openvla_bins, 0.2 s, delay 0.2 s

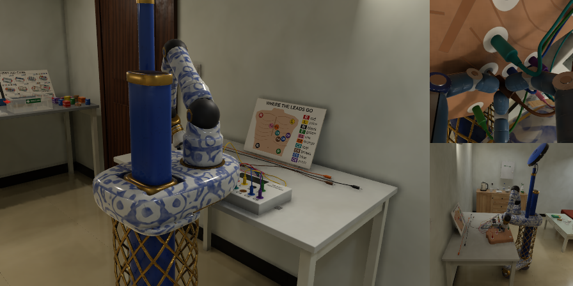R -98 86 1661, 45 88 -11, 66 -41 -63, 10, tips 0 -12 131, 12 7 132, -12 7 132. Base. Camera 614, 3 -96 -28

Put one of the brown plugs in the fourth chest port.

128 129 128 128 128 128 0 128 128 128 128 128 128 128 128 128 128 128 128
